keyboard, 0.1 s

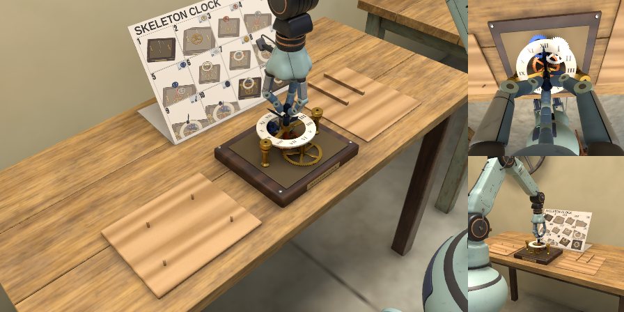R 97 613 861, -1 100 0, 99 1 13, 14, tips 0 -13 146, 13 8 146, -14 8 146. Base. Camera 758, -2 66 75, 100 3 0

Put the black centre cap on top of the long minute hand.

> f3 x14
